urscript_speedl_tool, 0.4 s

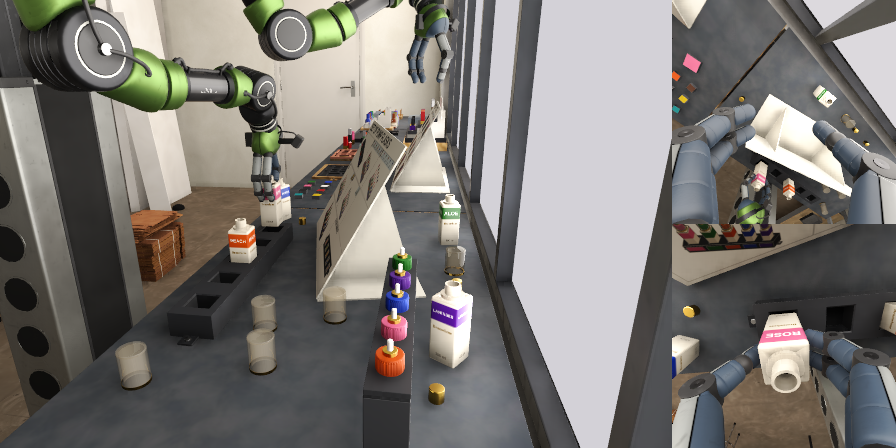R -154 250 992, 0 100 -2, -17 -2 -98, 35, tips 0 -26 145, 12 26 146, -12 26 146. L 220 13 1129, 0 100 0, 49 0 -87, 57, tips 0 38 145, 12 -36 147, -12 -36 147. Base. Camera 377, -1 32 95, 100 2 0

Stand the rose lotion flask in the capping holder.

speedl(in_tool([-0.001, -0.001, 0.015, 0.00, 0.00, 0.01]), a=5) # right
rq_move(215) # right
set_thumb([0.000, 0.000, 0.000]) # right
set_index([0.000, 0.000, 0.000]) # right
set_middle([0.000, 0.000, 0.000]) # right
speedl(in_tool([0.000, 0.001, 0.000, 0.00, 0.00, 0.00]), a=5) # left
rq_move(138) # left
set_thumb([0.000, 0.000, 0.000]) # left
set_index([0.000, 0.000, 0.000]) # left
set_middle([0.000, 0.000, 0.000]) # left
set_base([0.000, 0.000, 0.000])
